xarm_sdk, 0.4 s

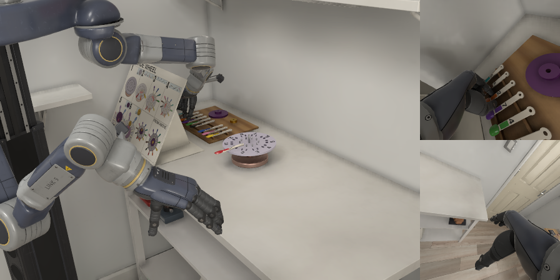R 568 -68 1009, 1 13 -99, 77 63 9, 96, tips 15 -12 123, 21 106 124, 4 106 125, -13 107 122, -28 104 102. L -93 717 827, -6 -16 -99, 93 -37 0, 5, tips 15 -32 124, 16 -61 126, 7 -44 74, -10 -40 66, -21 -39 60. Base. Camera 1067 -600 1496, -57 71 -41, 80 60 -7
right.set_servo_cartesian([568.0, -68.4, 1009.2, 175.0, -5.3, 129.9])
right.set_gripper_position(850)
right.move_thumb(14.9, -12.0, 123.1)
right.move_index(21.1, 105.6, 124.2)
right.move_middle(3.9, 106.3, 125.3)
right.move_ring(-12.6, 106.7, 121.6)
right.move_little(-28.1, 104.4, 102.2)
left.set_servo_cartesian([-92.7, 717.1, 827.0, 180.0, 9.8, 68.2])
left.set_gripper_position(45)
left.move_thumb(14.7, -32.4, 124.4)
left.move_index(15.8, -61.2, 125.8)
left.move_middle(6.6, -43.8, 74.5)
left.move_ring(-9.6, -40.3, 65.9)
left.move_little(-21.4, -38.8, 59.7)
base.move(0.0, 0.0, 0.0)

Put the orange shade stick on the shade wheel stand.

right.set_servo_cartesian([568.1, -68.3, 1009.3, 174.9, -5.3, 129.9])
left.set_servo_cartesian([-92.7, 717.2, 827.1, 180.0, 9.8, 68.2])
left.set_gripper_position(0)
left.move_thumb(15.7, -38.0, 123.7)
left.move_index(16.2, -52.1, 124.7)
left.move_middle(6.6, -43.5, 73.7)
left.move_ring(-9.7, -40.4, 65.6)
left.move_little(-21.2, -38.8, 59.7)
